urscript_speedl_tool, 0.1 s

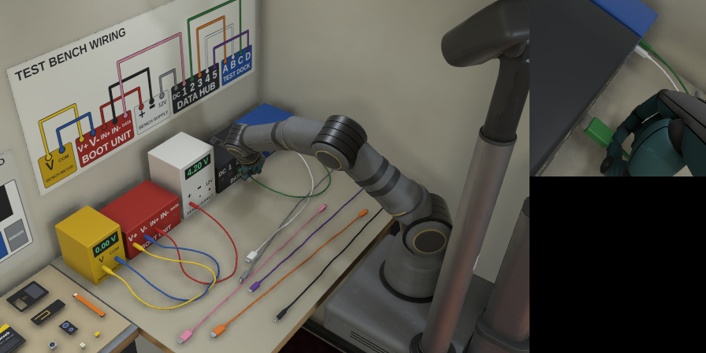R -28 967 1262, -23 97 7, 64 9 76, 0, tips 14 34 90, 16 45 91, 6 37 53. Base. Camera 995, 1 61 80, 100 -2 0

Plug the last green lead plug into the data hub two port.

speedl(in_tool([0.015, 0.001, -0.012, 0.00, 0.00, 0.00]), a=5)
rq_move(255)
set_thumb([0.000, 0.000, 0.000])
set_index([0.000, 0.000, 0.000])
set_middle([0.000, 0.000, 0.000])
set_base([0.000, 0.000, 0.00])
